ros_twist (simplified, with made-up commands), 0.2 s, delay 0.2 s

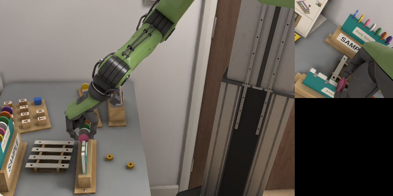R 432 -427 143, -2 6 -100, 48 -87 -6, 16, tips 14 24 124, 15 65 125, 7 45 63, -10 43 55. Base. Camera 1094 18 787, -78 -30 -54, -38 92 5

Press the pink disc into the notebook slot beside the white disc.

twist: {linear: {x: -0.002, y: 0.005, z: 0.034}, angular: {x: 0.00, y: 0.00, z: 0.00}}
gripper: {position: 0.001}
thumb: {thumb_x: 0.000, thumb_y: 0.000, thumb_z: 0.000}
index: {index_x: 0.000, index_y: 0.000, index_z: 0.000}
middle: {middle_x: 0.000, middle_y: 0.000, middle_z: 0.000}
ring: {ring_x: 0.000, ring_y: 0.000, ring_z: 0.000}
cmd_vel: {linear: {x: 0.000, y: 0.000}, angular: {z: 0.00}}
